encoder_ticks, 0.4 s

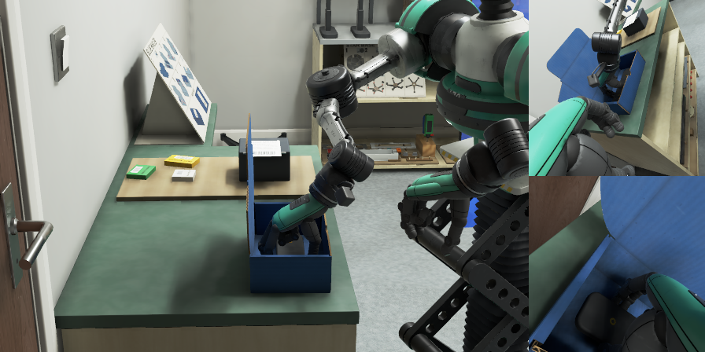R joints 78 -4 -90 72 34 -90 99, 529 113 18, 0 0 -100, 93 -36 0, 48, tips 15 16 124, 24 79 125, 7 80 125, -10 43 56, -22 42 51. L joints 40 98 -38 100 140 -69 -78, 412 386 169, 5 -13 -99, -31 94 -14, 44, tips 14 -17 124, 24 -77 125, 6 -76 125, -10 -40 66, -22 -39 60. Torso joints 232. Base. Camera 1027 1343 682, -32 -88 -35, -94 34 -1
2938,2007,1021,2866,2438,1019,3170,48,15,16,124,24,79,125,7,80,125,-10,43,56,-22,42,51,2509,3168,1612,3188,3643,1267,1159,44,14,-17,124,24,-77,125,6,-76,125,-10,-40,66,-22,-39,60,232,0,0,2048

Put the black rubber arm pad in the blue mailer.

2936,2006,1020,2862,2436,1023,3170,54,15,12,124,23,82,126,7,83,125,-10,42,56,-22,41,51,2509,3167,1613,3187,3642,1266,1159,44,15,-18,124,24,-77,125,6,-76,125,-10,-40,65,-21,-39,59,232,0,0,2048
